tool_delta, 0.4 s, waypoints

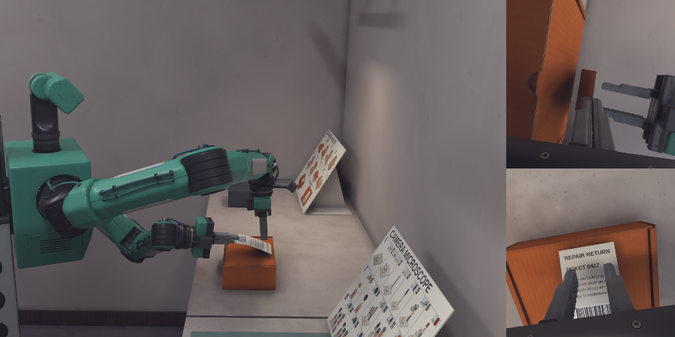R 44 619 1590, 7 100 1, 1 1 -100, 30. L -42 638 1588, 95 13 28, 14 -99 1, 0. Base. Camera 757, 1 26 97, 100 -2 0

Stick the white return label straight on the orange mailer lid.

R493501545500500500500 L499477498 B500500500
